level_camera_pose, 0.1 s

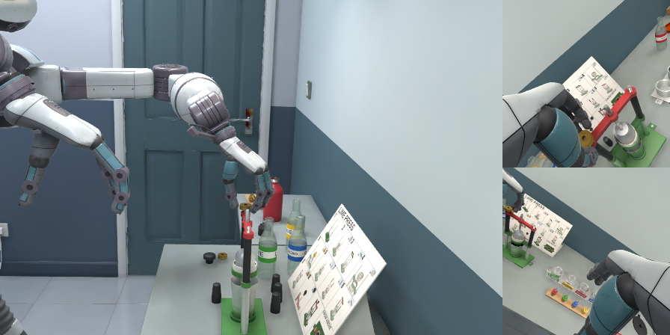R -271 257 761, 0 100 0, 100 0 6, 119, tips 21 -14 152, 30 130 154, 6 130 155. L 1 409 1220, -1 100 -1, -95 -1 31, 33, tips 21 -31 153, 30 -85 154, 5 -84 154. Base. Camera 702, 1 25 97, 100 -4 0
R432564440500600500600500506119t500500500i500500500m500500500 L500602555499600499405499531033t500500500i500500500m500500500 B500500500

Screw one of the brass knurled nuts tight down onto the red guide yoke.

L501602555500600500401500487033t500500501
